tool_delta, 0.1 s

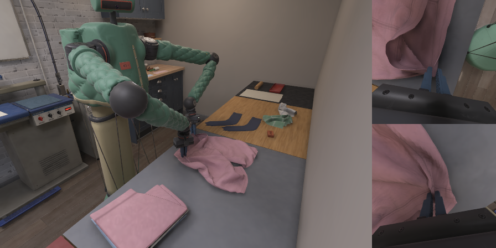R -14 694 969, 0 100 0, -90 0 -43, 7. L 54 671 1201, 13 95 -28, -83 26 50, 11. Base. Camera 709, 0 45 89, 100 0 0

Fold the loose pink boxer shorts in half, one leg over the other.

R500500503500500500501 L496500499500500500494 B500500500
